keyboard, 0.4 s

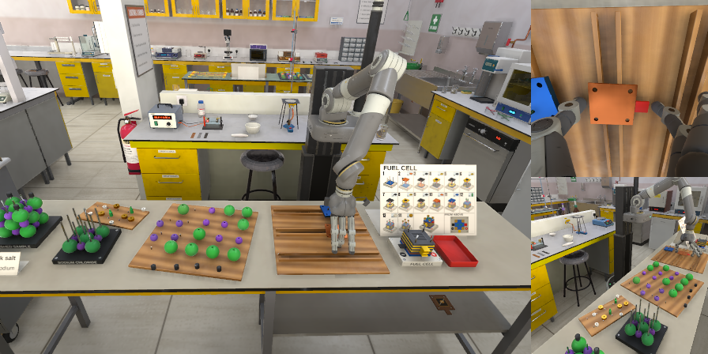R 303 742 895, 0 100 -1, -4 -1 -100, 113, tips 0 -69 176, 30 124 157, 0 67 178, -30 124 157. Base. Camera 775, 2 49 87, 100 -3 0

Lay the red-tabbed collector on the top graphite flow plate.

> f1 x17 thumb 0 12 0 middle 0 -11 0
